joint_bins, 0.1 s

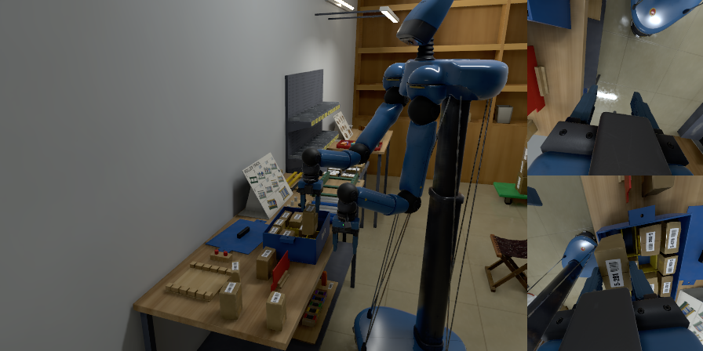R joints -45 45 60 0 -105 -30, 501 212 1081, 0 0 -100, 97 -25 0, 50. L joints 31 0 113 0 -113 -136, 375 394 994, 0 0 -100, -97 25 0, 62. Torso joints 824. Base. Camera 548 1733 1700, 9 -95 -30, -100 -9 -2

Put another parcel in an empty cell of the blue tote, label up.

128 127 120 128 137 128 128 128 128 128 128 128 128 168 128 128 128 128
